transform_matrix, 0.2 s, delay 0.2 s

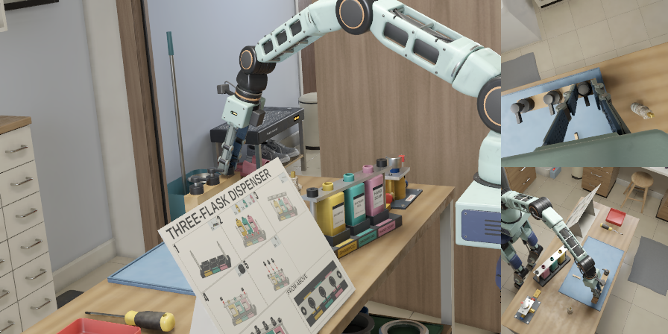R 758 -201 143, 38 -2 -93, -3 -100 1, 32. Base. Camera -252 1525 694, 46 -84 -27, -88 -46 -8
matrix: 0.925 -0.026 0.378 0.758 -0.021 -1.000 -0.016 -0.201 0.379 0.007 -0.926 0.143; gripper: 0.032
base: 0.000 0.000 0.000

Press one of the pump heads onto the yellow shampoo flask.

matrix: 0.925 -0.026 0.378 0.758 -0.021 -1.000 -0.017 -0.201 0.378 0.008 -0.926 0.206; gripper: 0.000
